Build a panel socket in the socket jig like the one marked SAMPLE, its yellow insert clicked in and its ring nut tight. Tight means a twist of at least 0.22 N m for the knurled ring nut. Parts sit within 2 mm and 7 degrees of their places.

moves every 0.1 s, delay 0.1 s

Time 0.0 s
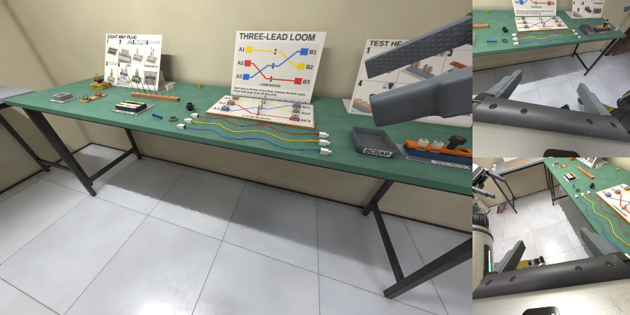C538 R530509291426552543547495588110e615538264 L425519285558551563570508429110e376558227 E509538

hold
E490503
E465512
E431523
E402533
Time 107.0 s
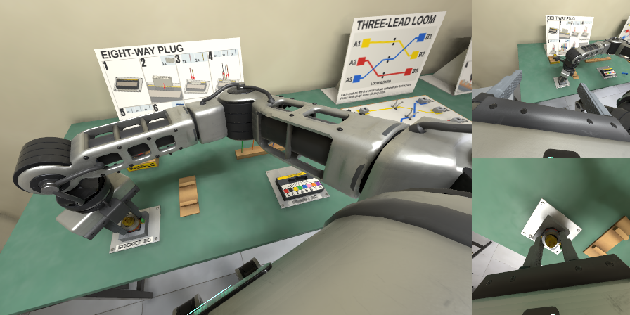C550 R438600285501600499553500585033e502547316 L406514230507551586599508488110e403552154 E471550

hold
hold
R500500500501477500515
R500500500501453501508
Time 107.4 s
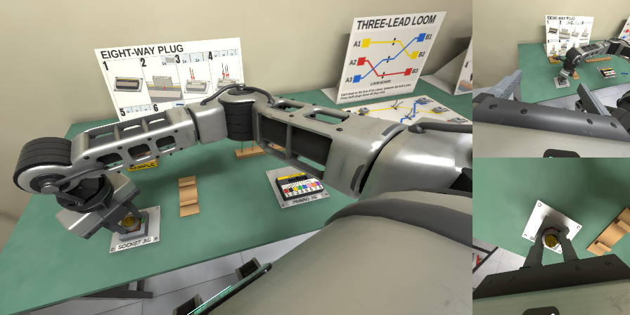C550 R438600285501600499552500586032e502546316 L406514230507551586599508488110e403552154 E471550

R499500500500443501500
R500500500500443500500
R500500500500443500500
R500500500500443500500
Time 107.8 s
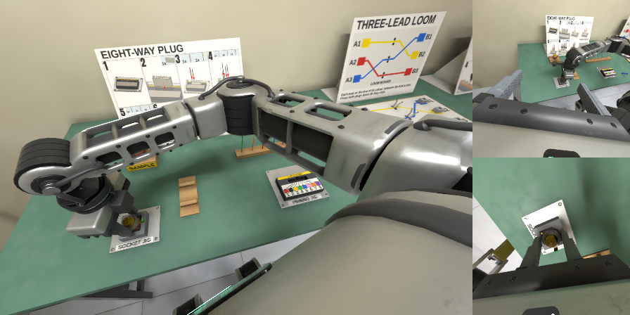C550 R438600285500600500472500596040e502542317 L406514230507551586599508488110e403552154 E471550

R500500500500444500500e500496501
R500499500500446500500
R500499500500456500500
R500500500500469500460
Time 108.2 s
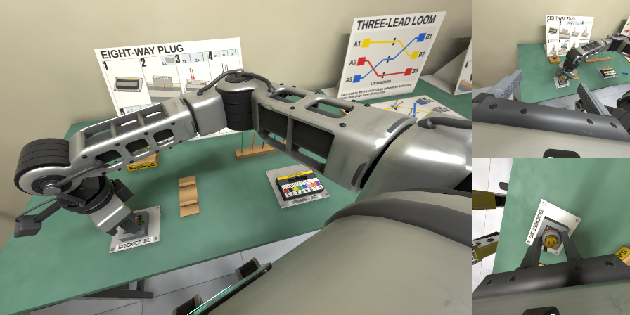C550 R438600285499600500411499546040e502540318 L406514230507551586599508488110e403552154 E471550

R500500500500485500500
hold
hold
R500501500500522499500
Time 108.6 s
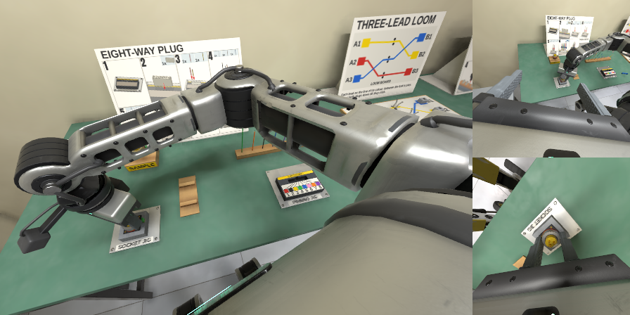C550 R438600285499600500404499528033e502540318 L406514230507551586599508488110e403552154 E471550

R500501500500543499500
R500501500500550500500
R500501500500549500500
R501500500500548500500
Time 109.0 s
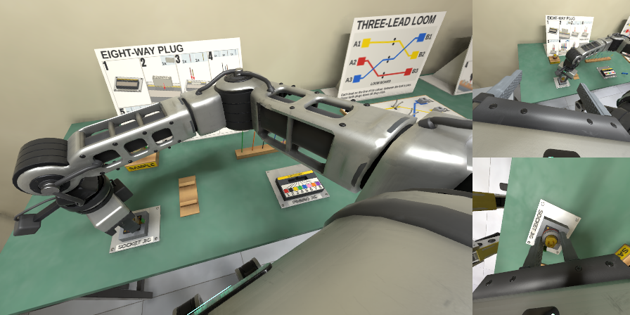C550 R438600285500600500434500575034e502542317 L406514230507551586599508488110e403552154 E471550

R500500500501545500500e501509498
R500500500500541500500
R500500500500540500500
R500500500500537500500
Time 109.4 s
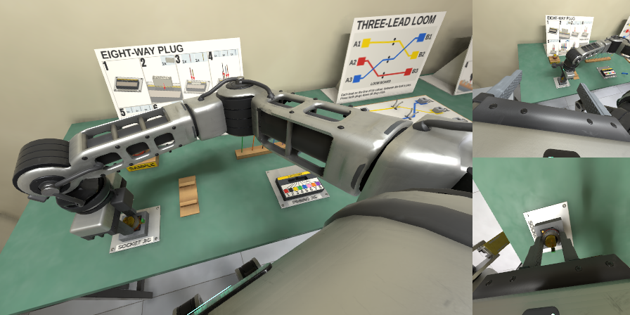C550 R438600285500600500499500600034e502545317 L406514230507551586599508488110e403552154 E471550

R500500500500534500500
R500500500500529500500
R500500500500526500500
R500500500500522500500
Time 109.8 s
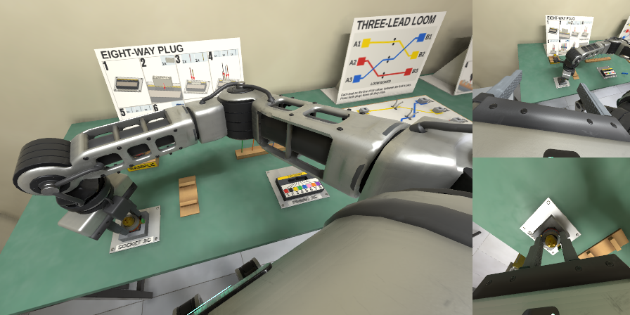C550 R438600285500600500541500591033e502546316 L406514230507551586599508488110e403552154 E471550

R500500500500517500500
R500500500500509500500
hold
hold
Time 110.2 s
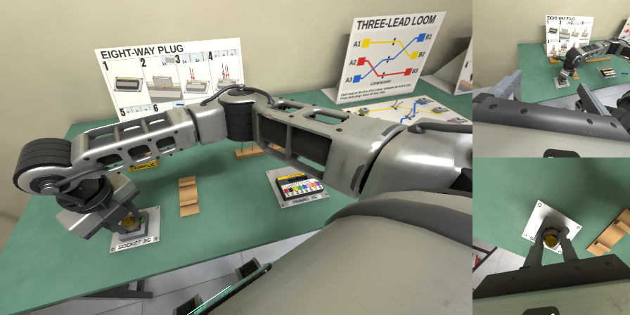C550 R438600285500600500555500584032e502547316 L406514230507551586599508488110e403552154 E471550

R500500500500500500514
R500500500500500500508
hold
hold
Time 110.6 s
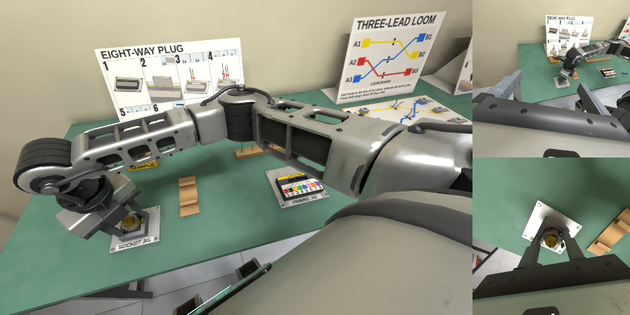C550 R438600285500600500555500583040e502547316 L406514230507551586599508488110e403552154 E471550

hold
hold
R500501500500478500500
R500501500500456500500
R500500500500447500500
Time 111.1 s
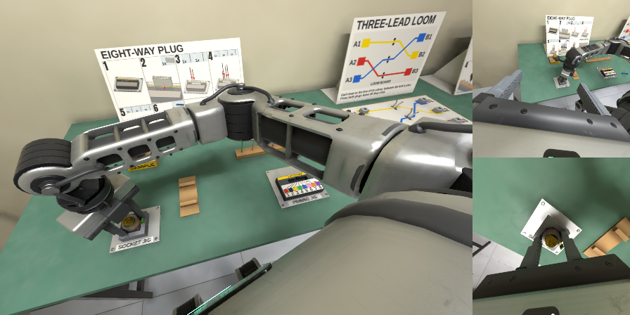C550 R438600285500600500526500596040e502546316 L406514230507551586599508488110e403552154 E471550

R500500500500448500500
R500500500500455500500
R500500500500466500500
R500500500500486500500
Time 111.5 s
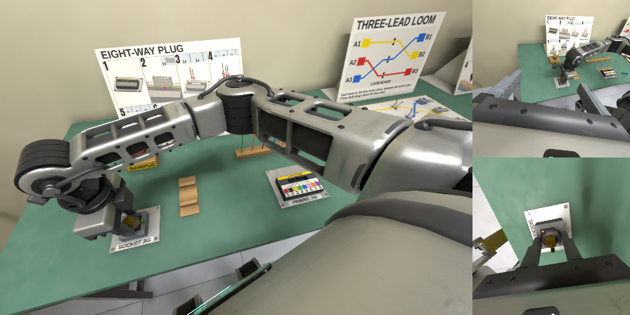C550 R438600285500600501462500592040e502543317 L406514230507551586599508488110e403552154 E471550

R500500500500504500500
R500500500500513500500
R500500499500514500500
R500500499500509500500
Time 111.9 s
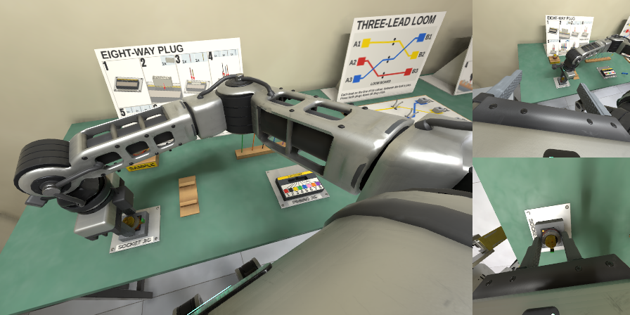C550 R438600285500600501473500596040e502543317 L406514230507551586599508488110e403552154 E471550

R500500500
hold
hold
R500500500500500500460
R500500500499501501500
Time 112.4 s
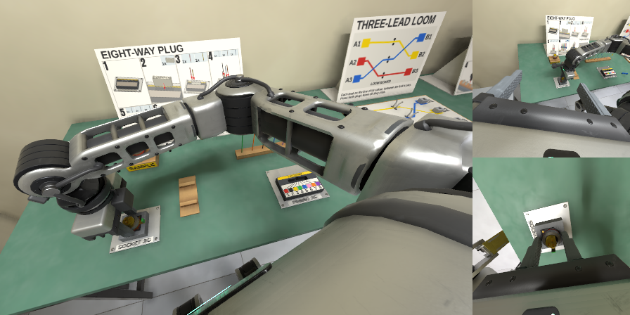C550 R438600285500600501476499597033e502543317 L406514230507551586599508488110e403552154 E471550

R500500500499506501500
R500500500500513500500
R500500500500516500500
R500500500500516500500
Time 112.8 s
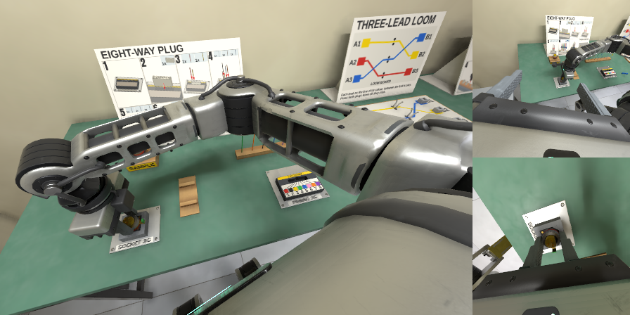C550 R438600285499600500493500600033e502544317 L406514230507551586599508488110e403552154 E471550

R500500500500513500500
R500500500500509500500
R500500500500496500500
hold
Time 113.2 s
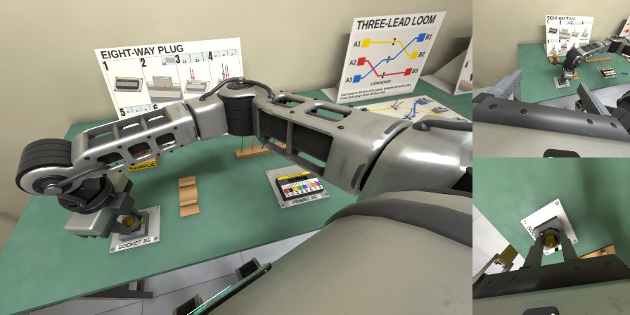C550 R438600285499600500499500600033e502544317 L406514230507551586599508488110e403552154 E471550

hold
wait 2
R500500500500500500516
hold
hold
